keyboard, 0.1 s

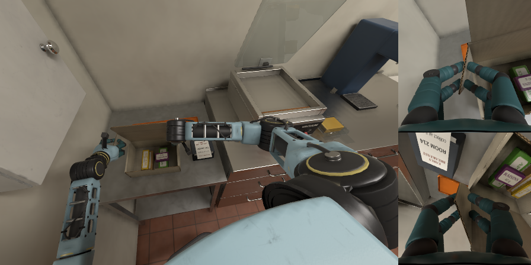R -91 555 431, -8 83 55, -85 23 -47, 11, tips 18 -14 132, 19 13 130, -19 16 131, -19 -13 130. L -369 549 383, -14 54 83, 97 24 0, 0, tips 18 10 126, 19 -4 127, -19 -8 127, -19 4 124. Base. Head -31 50. Camera 753, 0 77 63, 100 0 0

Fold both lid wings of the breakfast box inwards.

R> a3 s3 k1 e3 j2 x2 L> d4 s2 i1 q1 l2 ring 0 1 1
